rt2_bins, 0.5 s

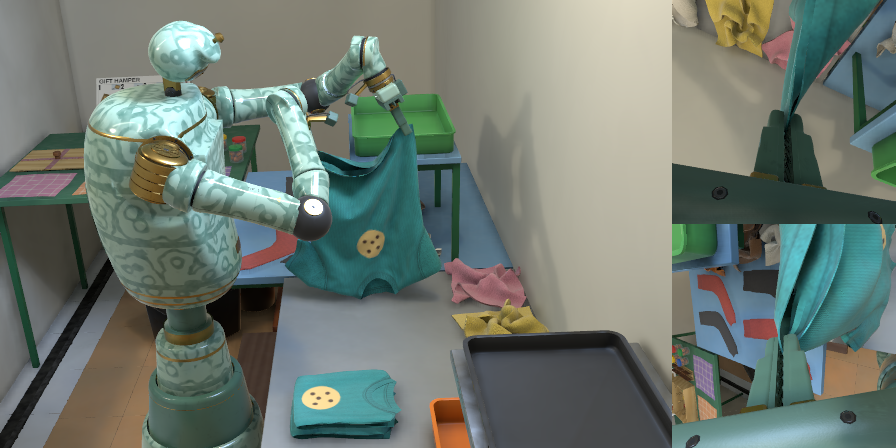R 336 97 419, 21 62 -75, 22 -78 -58, 2. L 564 110 467, 45 -5 -89, -13 98 -12, 3. Base. Camera 417 -1736 1027, -2 92 -40, 100 0 -5

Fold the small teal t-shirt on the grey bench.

0 115 148 158 142 185 121 245 128 134 119 154 119 100 241 128 128 128
